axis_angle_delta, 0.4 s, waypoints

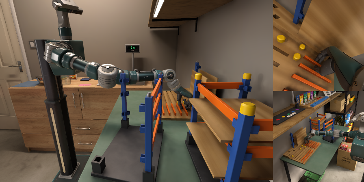R 791 -157 29, 2 0 -100, 100 1 2, 13, tips 14 33 124, 24 60 126, 6 61 126, -10 40 66, -21 39 59. Base. Camera 569 -986 400, -7 95 -31, 100 7 -2

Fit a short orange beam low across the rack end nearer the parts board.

position: 0.0 0.0 0.0; rotation: -0.06 1.00 0.00 0.6; gripper: 0.0; thumb: 0.1 0.2 0.1; index: 0.0 -0.9 0.0; middle: 0.0 -1.0 0.0; ring: 0.0 0.0 0.0; little: 0.0 0.0 -0.1
base: 0.1 -0.1 0.0
